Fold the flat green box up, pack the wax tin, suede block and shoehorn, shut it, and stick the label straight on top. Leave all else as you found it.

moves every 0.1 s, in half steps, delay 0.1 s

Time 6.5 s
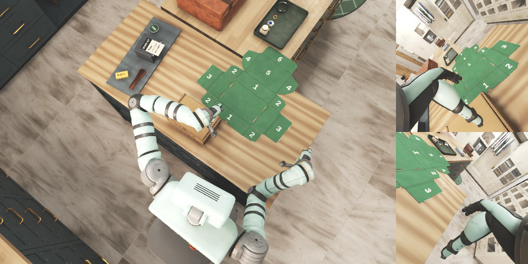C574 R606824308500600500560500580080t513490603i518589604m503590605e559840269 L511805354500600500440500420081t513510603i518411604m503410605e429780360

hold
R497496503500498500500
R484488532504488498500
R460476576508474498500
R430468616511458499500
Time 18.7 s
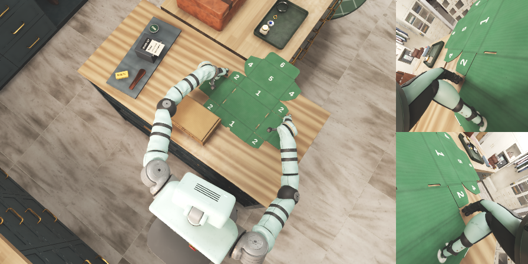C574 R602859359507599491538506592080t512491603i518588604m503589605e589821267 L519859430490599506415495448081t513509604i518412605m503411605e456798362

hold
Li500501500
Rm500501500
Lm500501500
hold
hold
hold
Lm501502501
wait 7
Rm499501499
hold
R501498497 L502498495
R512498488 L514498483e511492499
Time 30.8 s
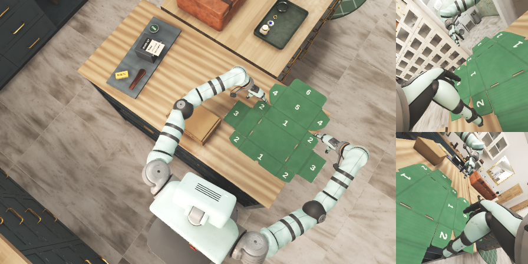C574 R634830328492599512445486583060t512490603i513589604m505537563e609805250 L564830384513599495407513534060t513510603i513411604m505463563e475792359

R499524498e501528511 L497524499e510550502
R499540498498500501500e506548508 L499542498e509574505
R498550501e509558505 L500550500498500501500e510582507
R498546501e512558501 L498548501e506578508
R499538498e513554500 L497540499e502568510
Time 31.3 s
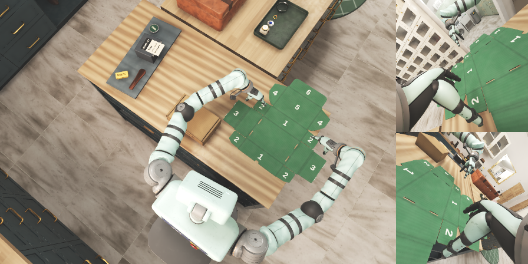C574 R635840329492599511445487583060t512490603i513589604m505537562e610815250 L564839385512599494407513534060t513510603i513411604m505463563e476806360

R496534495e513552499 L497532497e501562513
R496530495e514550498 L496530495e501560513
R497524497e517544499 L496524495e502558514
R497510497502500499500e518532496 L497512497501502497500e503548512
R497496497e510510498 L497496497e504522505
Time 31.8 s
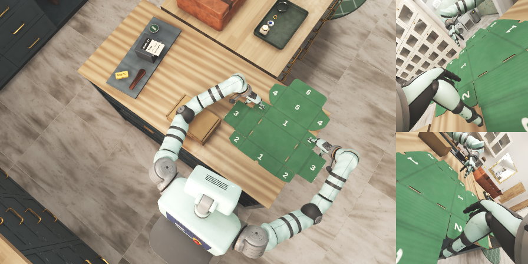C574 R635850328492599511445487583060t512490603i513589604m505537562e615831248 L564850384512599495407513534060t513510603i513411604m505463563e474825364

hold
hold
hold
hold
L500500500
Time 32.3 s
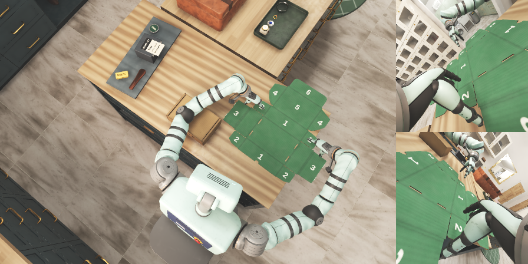C574 R634850328492599512445486583060t512490603i513589604m505537562e616832247 L563850384513599495407514535060t513510603i513411604m505463563e474827365

hold
R497496497
hold
hold
hold
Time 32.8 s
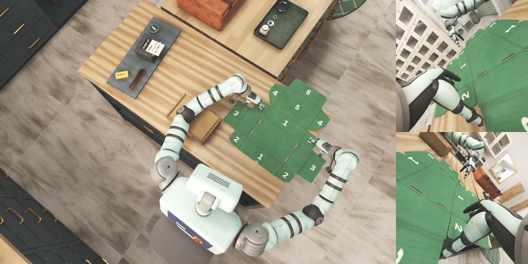C574 R634850328492599511445486583060t512490603i513589604m505537562e616832247 L564850384513599495407514535060t513510603i513411604m505463563e474827365

hold
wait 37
Le496478506
Le488458512
Le490452511
Le493452508
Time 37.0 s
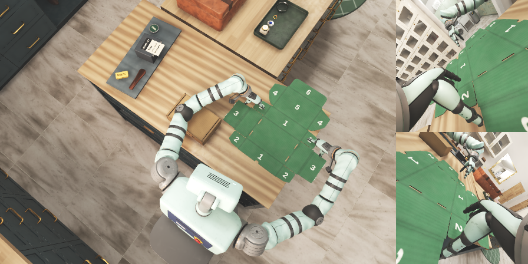C574 R634850328492599511445486583060t512490603i513589604m505537562e616832247 L564850384513599495407514535060t513510603i513411604m505463563e472823366

Le498454505
Le501456502
Le504464500
hold
hold
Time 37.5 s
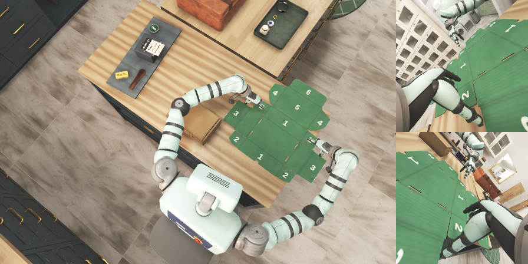C574 R634850328492599511445486583060t512490603i513589604m505537562e616832247 L564850384513599495407514535060t513510603i513411604m505463563e470809368

hold
hold
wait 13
R503504507t500505501i500491499 L504504505t500492500i500509499
R511510515t501509500i500483491 L510510513500498500500t500488497i500516492
R512512517t500511495i500483487 L513514518t500486491i500516488
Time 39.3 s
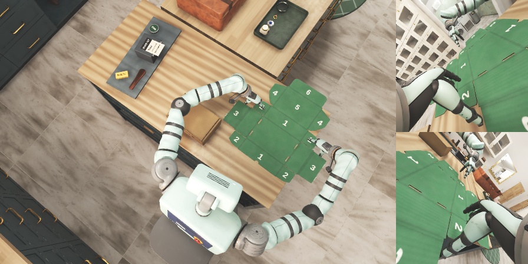C574 R635851329492599511445486583058t512491604i513586604m505537562e616832248 L564850385513599495407514535057t513508604i513414604m505463563e471810368

R510512517t500513488i500489489 L513512518t500487487i500511488
R510510517t500511487i500497495 L512510517502500499500t500489490i500503494
R509510516t500510491i500497499 L511510515t499496494i500503498
R508510512t500505500i501495499 L509512511t500498498i500502500
R507512510t500499500i500498500 L508512507t500497499m500500499
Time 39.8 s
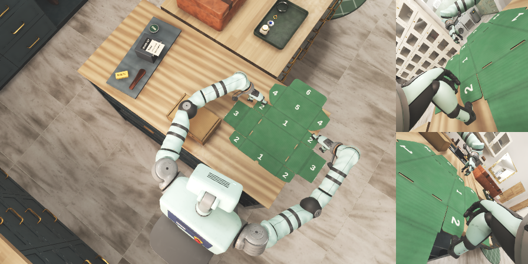C574 R639855334492599511445486582030t513510592i513568591m505537562e614829255 L568855390513599495407514534029t513489591i513432591m505463563e479813365

R503512507t500502499i500499500 L504512505t500494499i500503499m500500498
R497512503t501510496i501493498m500500498 L502510499t500499500i500501500m500500499
R496508502t500499498i500501500m500499500 L499508498
R496506500t500501499i500501500m500500501 L498508496m500500501
R496506500t499497500i499504501 L498508496
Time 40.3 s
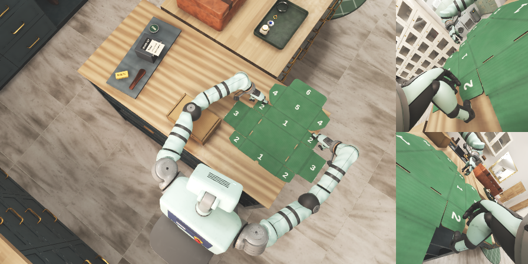C574 R640859337492599511445486583022t513515590i514563591m505536562e612828259 L570859392513599495407514534025t513487591i513435591m505463562e483816363

R495506498t500499500 L498508496
R495506498 L498506496
R495506498 L498506496
R495506498 L498506495
R495506498 L498506495
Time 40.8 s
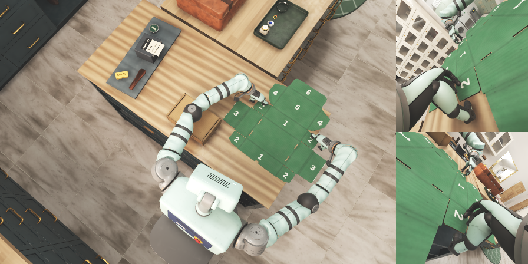C574 R640862337492599511445486583025t513513590i513565591m505537563e611830259 L571862392513599495407514534026t513487591i513434592m505463562e484817363

R495502498
L498502496
Lt501500500
Ri500501500
Lt501500500
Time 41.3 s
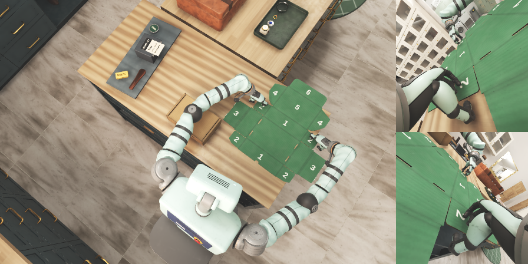C574 R640863337492599511445486583025t513513590i513565591m505537563e611830260 L571862392513599496407514534025t513487590i513434592m505463562e484817363

hold
R497496497
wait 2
R484494507 L509500487
R474492514 L519498480
R482492508 L512494483
R490488502502498499500 L504490489t501499500
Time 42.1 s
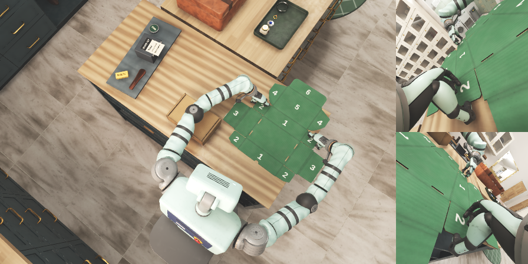C574 R637862339492599511445487583027t512511591i513566591m505537563e611831260 L573862390513599496407513534028t512489591i513434592m505463562e486817362

R492478502 L503482492
R491468504t501503499 L504470489t502497499
R485460507t502504499 L507460486
R481460506 L510458484t503495498
R485474505t503505498 L509472487
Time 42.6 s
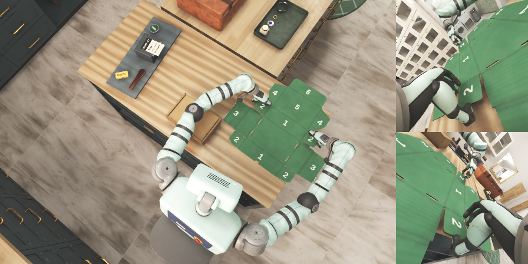C574 R636856340493599512444486582028t512511591i513566591m505537563e611829260 L574856389513599496407514534029t512490592i513434592m505463562e486815362

Lt503494498
Rt503504499 L503498492t503495498
Rt504503499 Lt504495498
hold
hold
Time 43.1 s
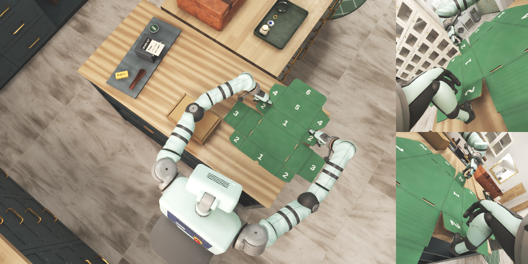C574 R635853340493599512444487582025t512513590i513566591m505537563e612827260 L575853389513599496407514535025t513486590i513434592m505463562e487813362

Lt504497499
R493500503
R483488510t504502500 L512490483t504498499
R472472520 L522474477
R461468526 L530470469500498500500t504498500
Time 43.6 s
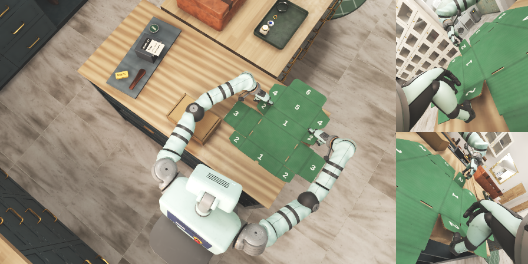C574 R633850342493599511444487582025t513513590i513566591m505537563e611826261 L577850387513599496407514535024t513485589i513434592m505463562e488811361

R457474531t502501500i500499500 L533476467t502500501
R457490531504504505500t500502500i500498500m500500499 L539488465499498498500t500500501i501503499m500500499
R457500531510508507500t498504500i500495499m500500497 L541494464498496496500t498500501i500502500m499500500
R460510529518514510500i501495499 L541508464498490490500i500502500
R467518524524518513500m500500497 L538522467497482484500t500496500i500504499m500500499
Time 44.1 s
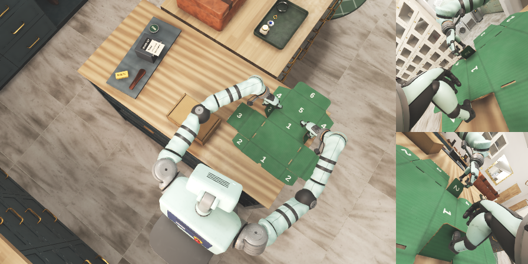C574 R622848351490598517448481584022t514515590i514563591m505537561e609828263 L586846380514599495406515532023t513485590i514436591m505463562e494809359

R472524520526520514500t500503500i500498500 L533530472495478480500t501491498i502509497m501500497
R474524516526520513500t500503500i500497500m500500498 L526532475495478480500t501488497i502511496
R479530512525518511500t501504499i501496499m500500498 L519534480496480482500t500500501i499499502m500500501
R483536510521514508500t501499500i500501501m500500503 L515536484497484484500i499495503
R487528506511508506500m500500504 L508528488498490490500
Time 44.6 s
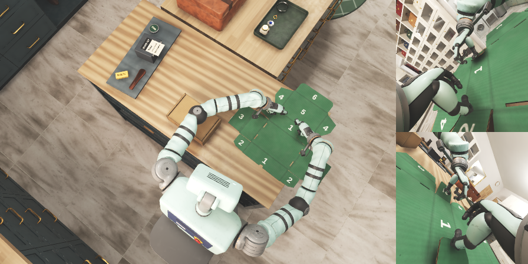C574 R616856357484589542468455583014t514521590i515558590m505537558e605848255 L596857373533594496406533511014t514479590i514442591m505463561e489818360

Rt500495501i499504501m500500504 L500510496501496497500t500503500i500497500m500500501
R503482497492494497500t501491501i499506500 L491476504502506505500t499506500i499494500
R512448492481486491500t502490501i499505500 L485438511501514513500e516462497
R511418491477480488500t501491500 L484412507503520516500t500504500e526444490
R505408487474480487500t500498500 L482402499504522518500e536442482
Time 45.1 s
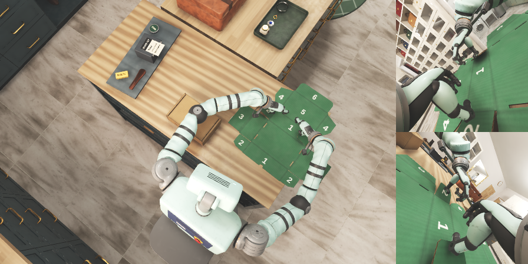C574 R617850356485593534462463585026t514512591i513565591m505537562e607843258 L594851375528596495405528517024t513486591i513435591m505463562e490815360

R499430459477484488500t500502500 L457428487502518514500e496458502
R495466427482486490500 L424468478502514510500
R492492409489488494500t499502500 L405498471502510508500
R488510402491490495500 L404514467499510507500
R486522401494490496500 L408522463494512507500
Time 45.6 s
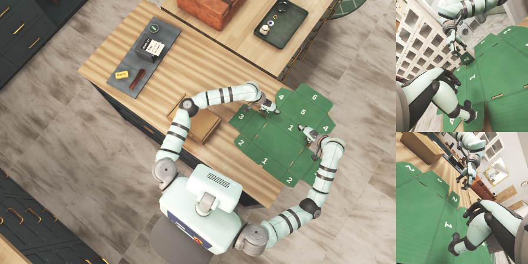C574 R616840336491598516447482583026t513512591i513565591m505537562e615832249 L575840369516599495407517532025t514487590i513434591m505463562e475805367

R482530403496488500500 L413528458491514509500
R478534404496486500500 L415534458488514508500e435514512
R477534407497486499500 L415534458488514508500
R476534405498486501500 L414536456490516507500
R475534406496486502500 L414536456490516507500
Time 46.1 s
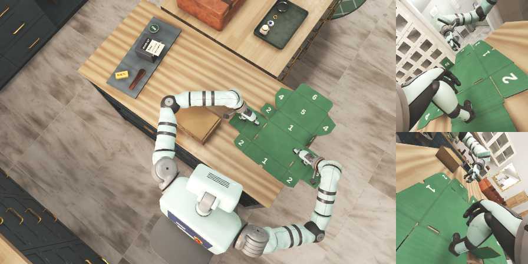C574 R611849310491599513437485576026t513512591i513565591m505537562e618840224 L551849357509599485411514543025t514487590i513434591m505463562e455808370

R475544417496488500500 L424544458490514507500
R479552430497490499500 L440550464490510507500
R486538456498492501500 L462536475493506503500
L484514490
hold
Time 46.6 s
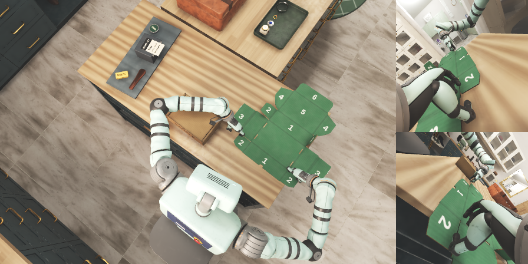C574 R607859295491599511431486571026t513512591i513565591m505537562e615844210 L538858349504598479414514549025t514487590i513434591m505463562e445813369

hold
R495468518499500498500t500499500i500502500e508490527 L511470504
R490442540500502496500t500494503i500508504 L522444510
R486456566500504491500t500489509i500513511 L531444519
R482482585501506488500t500487512i499512512 L538454526503496497500
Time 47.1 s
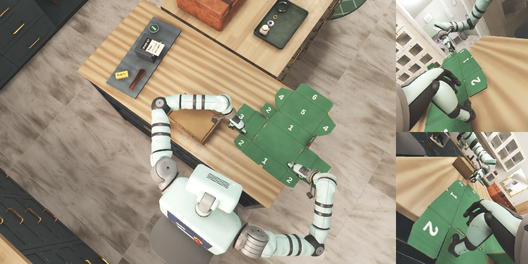C574 R606852302493599510432488572032t513509593i513571594m505537562e617841215 L541851351503598478414514549025t514487590i513434591m505463562e447810369

R480496595504508485500i500507508 L543468536504494494500e540490501
R482500590503508483500i500502503 L545482541503494492500e542498501
R504502557502506486500 L546490543505492491500
R532506518503504488500 L548492542507492490500
R555510477 L548492542505492491500
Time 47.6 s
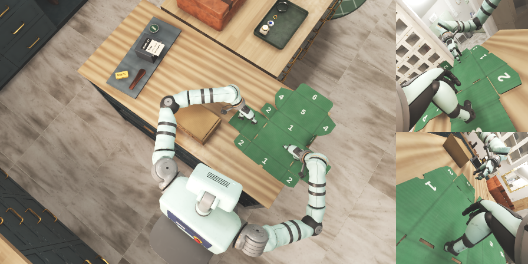C574 R605852322507599511435496576048t513498604i513581605m505537562e617839236 L554846363510598482412517545025t514487590i513434591m505463562e458808370

R570510446e502508457 L548494542505492491500
R574510435 L548496542507492492500
R573510438 L549496544507490492500
R560510448 L547496545505490491500
R537510466 L544498544505492491500
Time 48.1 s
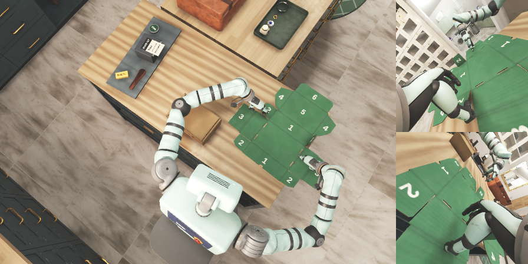C574 R626856307508599512435496576048t513498603i513581605m505537562e618840222 L570845376519597487411523539025t514487590i513434591m505463562e474811367

R489510505 L540510539506494493500
R443510544 L532522532504494494500
R423508562e487524554 L521534521
R421508563e483524558 L510542513503498497500
R423510562e483520558 L505542506
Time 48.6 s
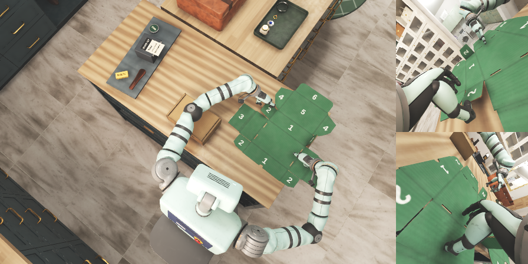C574 R614859318509599511435497576049t512497603i513581605m505537562e616844231 L579852384524597490410526536025t514487590i513434591m505463562e485816363

R426510556e481518555 L503538503
R452512535t502504501 L501524502
R482510515t504506501 L498508501
Rt504507501
Rt504509501
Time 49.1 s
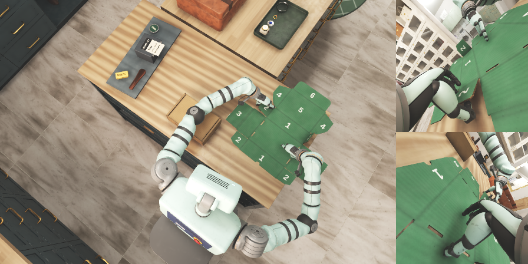C574 R604859325510599511435498576053t510493603i512580605m505537562e614845238 L579858385524597491410526536025t514487590i513434591m505463562e487819361

Rt504510501
Rt504510501
Rt504511500 L499496503
Rt504511500
Rt504512500 L498498501
Rt505509500
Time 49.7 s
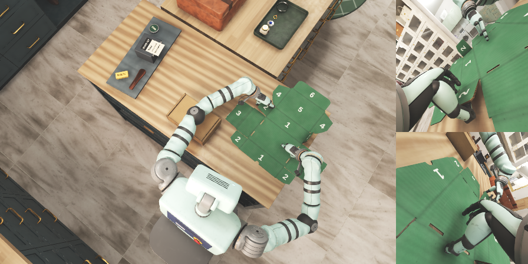C574 R604859325511599510435499576048t511498603i513581605m505537562e614844239 L579858385524597491410526536025t514487590i513434591m505463562e488819361

Rt505509500
hold
R498512501
R498516501t505509500
Rt506509500 L504488498502500504500
Rt506508499 L515470495503502507500
R498516501t507508499 L525462488504502509500
L528464479505502511500
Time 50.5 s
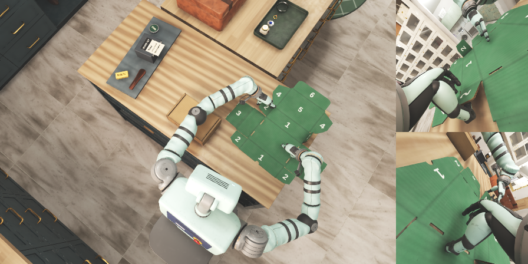C574 R604859325511599510435499576048t511498603i513581605m505537562e614844238 L582854385520598492410522537025t514487590i513434591m505463562e494815358

Rt508508499i500499500 L528468474504500509500t500499500i500501500
Rt508507499 L531476472503498507500
L535488471501494502500
Rt507507500i500498500 L537500470497486493500t500495499i501504499m500500499
Rt506505500 L533514472495478485500t500490498i501509497m500500497
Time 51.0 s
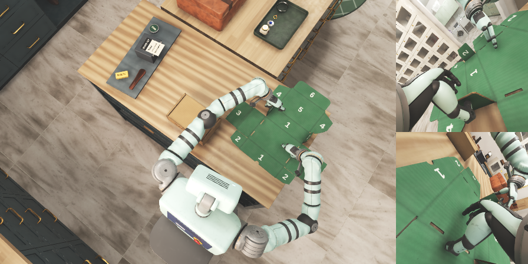C574 R604859325511599510435499576046t512500603i512581604m505537562e614844239 L590849378515599495408516536025t513487591i513435591m505463562e501811353

L529528476495476480500t501484496i502515495
Rt504504501i500501500 L523536478496478482500t501490498i501508497m500500497
Rt503503501i500501500 L520542482495482485500t501494499i500504500m500500497
Rt503502501 L514534487498488490500t500508502i498492503m500500502
Rt502502500 L508520494t502510504i499492503m500500504
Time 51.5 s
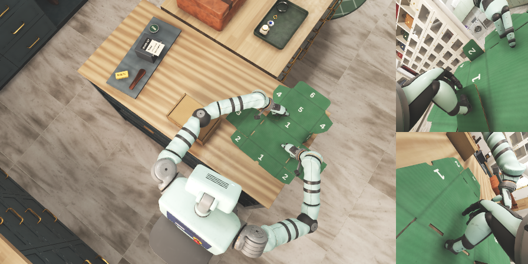C574 R604859325511599510435499576045t514501603i513580604m505537562e614844239 L598856371530595495406531516007t512474587i515446590m505463558e495818357

Rt502501500 L501490502501504502500t503515506i499488501
L490448511502512508500t501515503i499493500
L483418512502518514500t500513501m500500501
Rt501500500 L486406504503522516500t500504500
Rt501499500 L472422495504520514500t499496499
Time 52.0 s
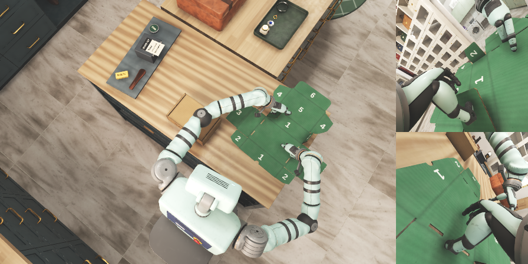C574 R604859325511599510435499576045t513501603i513581604m505537562e614844239 L596846373524597494406524524032t514493591i513434592m505463562e499810355

Rt500499500 L436460485503514512500t499494499e442470537
L411492479502510508500
Rt500498501 L402512474501510506500
L404520469498512505500t500499500
L410528462496512506500
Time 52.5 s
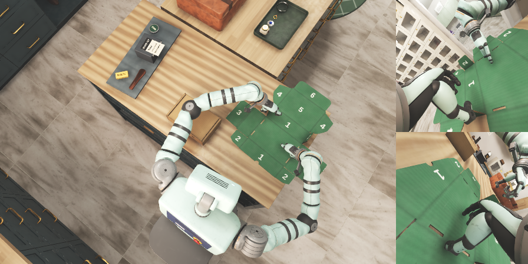C574 R603859326510599510435499576046t513500603i513581604m505537562e614844239 L578840368516599495408517536027t513488590i513434592m505463562e481807365

L415534458495514504500e418512518
L417536457495514504500
Rt500501501 L417534457495514504500
L417534457497514503500
R507518497 L423542461497512503500
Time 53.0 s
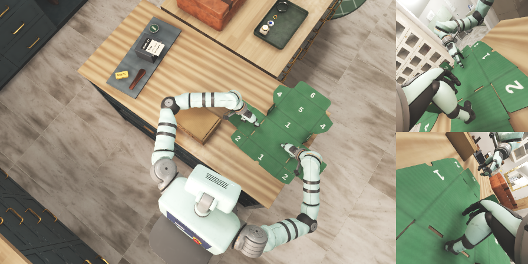C574 R603859326510599510435499576047t513499604i513581604m505537562e614844239 L554848358512599491413515546026t513487591i513434592m505463562e457810370

Rt499501500 L435552464495512504500
L456544472495508504500
Rt499502500 L483520486
L499504494499502503500
hold
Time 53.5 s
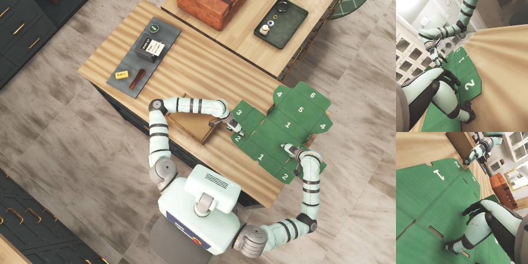C574 R603859326511599510435499576047t512499604i513581604m505537562e614844239 L538858350510599488416514553026t513487591i513434592m505463562e444814369

Rt499502501
Rt499502501
Rt499503501
L506500499
L508500498
L507500497
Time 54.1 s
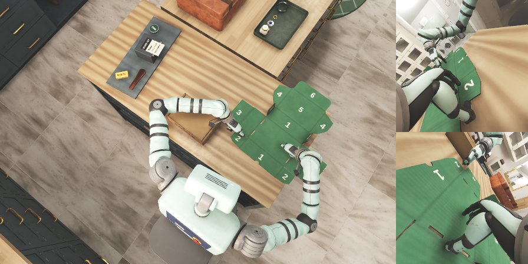C574 R603859326511599510436499576046t512500604i513581604m505537562e614844239 L539859350509599488417514553026t513487591i513434592m505463562e445815369

Rt499504501
hold
hold
R508520498500500500500 L505514502
R506522499497500497500 L510528502500502500500
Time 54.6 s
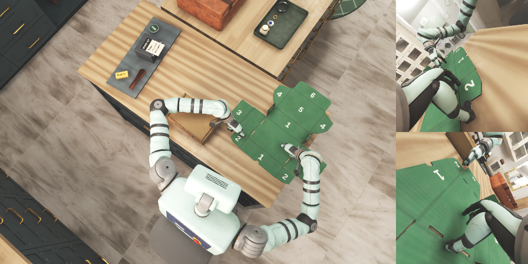C574 R603859326511599509436500577046t512500604i513581604m505537562e614844239 L539859349509599488417514553026t513487591i513434592m505463562e445815369

R506522499498500501500 L516520493
L520504486
Rt499502500 L515498489
Ri501499501 L508494494
L508482494
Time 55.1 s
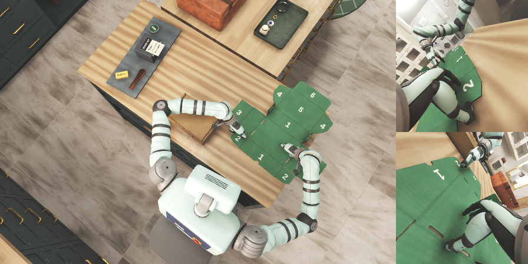C574 R603859326512599509436501577046t512500604i512580604m505537562e614844239 L542862348509599488417514554028t513489591i513434592m505463562e449817369

Rt499503500 L510468493t500497499
L515458489e512472503
L521454484t500495498
Rt499504500 L529454476t500495498
Ri501501500 L535458471t501494498
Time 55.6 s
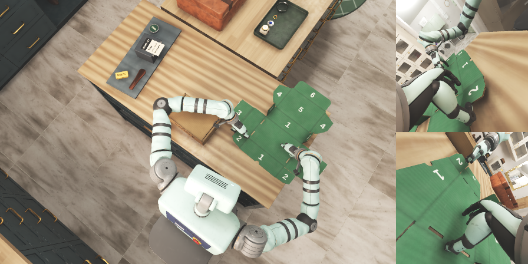C574 R603859326511599509436500577046t511499604i512580605m505537562e614844239 L545851345509599488417514554028t514489591i513434592m505463562e452810370

Rt500505500 L541470466t500494498
Ri502501500 L546486461t499498500i500503500
L548508461496500495500t499498500i500504499
Rt501505500 L546528461493500490500t500497501i501506499m500500498
R504520500t501505501 L543548465490500487500t500497501i501506498m500500497
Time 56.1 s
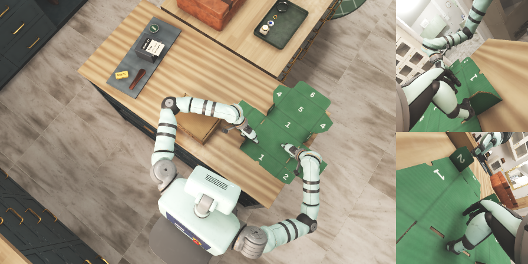C574 R604859325512599509436501577045t510501603i511581604m505537562e614844239 L555845336511599487417516554018t514480588i514437591m505463562e461808369

Ri503499501 L538554472487500482500t500499501i501507498
Rt501505501 L530544475489500481500t500499500i500503500m500500497
L521546479491500484500t500502501i499497502m500500503
Ri502499500 L512532488494500492500t500504501i499496502m500500503
Ri502498500 L503508497t500505501i499496501
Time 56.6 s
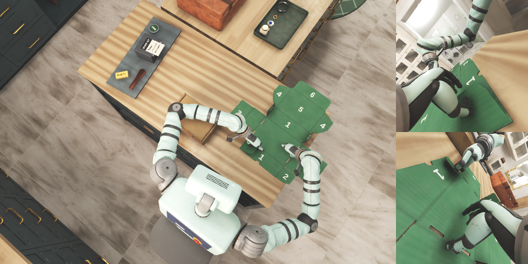C574 R604859325512599509436501577045t511501604i513582604m505537562e614844239 L564859329524595478421532552016t513481590i514440591m505463561e466824367

L494468507502500505500t500506501i499497500e500466504
Ri502498501 L487432515507500510500t500506501i500497500e500432509
L488412512508500514500t500507501i500496500
L489412514508500514500t500502500
Rt501506500i502497501 L475438538507500510500
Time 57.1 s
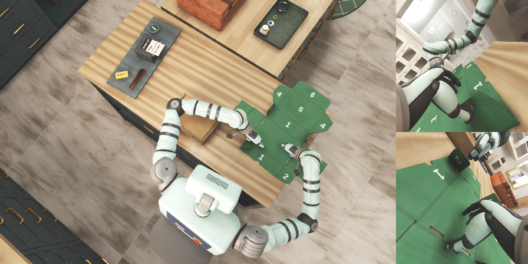C574 R604859325512599509436501577045t511501604i512582604m505537562e614844239 L561844331517597483419523553027t513489591i514436592m505463562e466812369

L457472566503500507500t500498499
L449492581502500505500
Rt501506501 L448504583
Ri502496501 L453514585503500503500
L460520586
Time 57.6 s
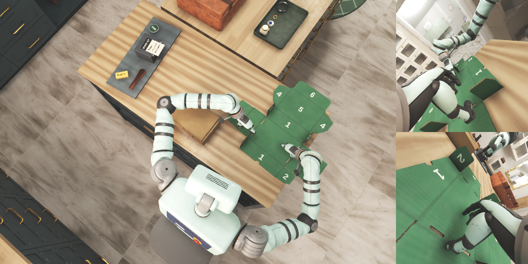C574 R604859325512599509436501577045t511501604i512582604m505537562e614844239 L549839350512598487418517554026t514487590i514434592m505463562e455807370

L472530588503500503500e487512500
L483538587505500502500
L491542586504500500500
Ri503496502 L493546585506500499500
L496554574
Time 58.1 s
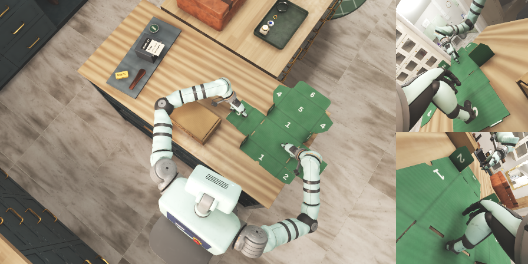C574 R604859326512599509436501577045t511501604i513581604m505537562e614844239 L542850377512599490418515555026t514487590i514434592m505463562e452813369

L498558558504498500500
Ri503495501 L502538532
hold
hold
Rt501507500
